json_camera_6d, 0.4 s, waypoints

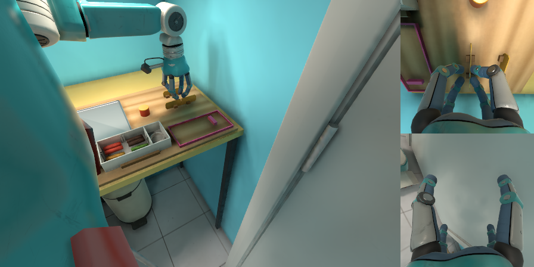R 316 603 157, 47 9 88, 86 18 -48, 126, tips 0 -73 123, 72 0 123, 0 72 123, -72 0 123. L -73 -134 602, 2 73 69, -96 -17 20, 20, tips 0 17 123, 17 0 123, 0 -17 123, -17 0 123. Base. Head 52 43. Camera 1237, 0 -73 -68
{"right": {"position": [0.316, 0.603, 0.157], "rotation": [0.202, -0.979, -0.009, 0.858, 0.182, -0.481], "gripper": 0.126, "thumb": [0.000, -0.073, 0.123], "index": [0.072, 0.000, 0.123], "middle": [0.000, 0.072, 0.123], "ring": [-0.072, 0.000, 0.123]}, "left": {"position": [-0.073, -0.134, 0.602], "rotation": [-0.263, 0.667, -0.697, -0.965, -0.166, 0.205], "gripper": 0.020, "thumb": [0.000, 0.017, 0.123], "index": [0.017, 0.000, 0.123], "middle": [0.000, -0.017, 0.123], "ring": [-0.017, 0.000, 0.123]}, "base": [0.000, 0.000, 0.000], "head": [0.899, 0.752]}

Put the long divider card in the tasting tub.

{"right": {"position": [0.316, 0.603, 0.157], "rotation": [0.202, -0.979, -0.009, 0.858, 0.182, -0.481], "gripper": 0.126, "thumb": [0.000, -0.073, 0.123], "index": [0.072, 0.000, 0.123], "middle": [0.000, 0.072, 0.123], "ring": [-0.072, 0.000, 0.123]}, "left": {"position": [-0.067, -0.143, 0.615], "rotation": [-0.260, 0.672, -0.693, -0.965, -0.167, 0.200], "gripper": 0.021, "thumb": [0.000, 0.017, 0.123], "index": [0.017, 0.000, 0.123], "middle": [0.000, -0.017, 0.123], "ring": [-0.017, 0.000, 0.123]}, "base": [0.000, 0.000, 0.000], "head": [0.897, 0.750]}
